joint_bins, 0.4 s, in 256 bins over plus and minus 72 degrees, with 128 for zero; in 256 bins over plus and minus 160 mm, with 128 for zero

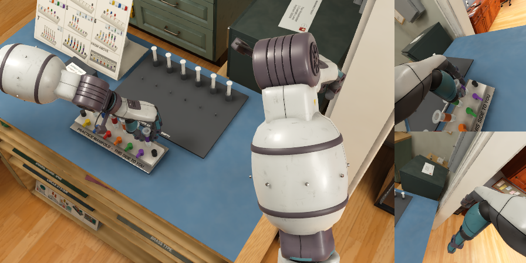R joints 113 31 -47 91 57 -109 42, 792 -155 493, 0 0 -100, 100 0 0, 119, tips 21 -14 152, 30 130 154, 6 130 155. L joints 121 69 -110 124 59 -46 45, 644 251 83, 2 -2 -100, -92 38 -2, 6, tips 22 -44 153, 34 -73 154, 9 -68 154. Torso joints 474. Base. Camera 285 -440 1189, 36 44 -82, 76 -65 -2

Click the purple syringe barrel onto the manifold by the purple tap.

128 128 128 128 128 128 128 255 128 128 128 128 128 128 128 128 128 128 128 128 128 128 128 128 23 127 143 132 129 119 131 128 120 131 128 128 128 128
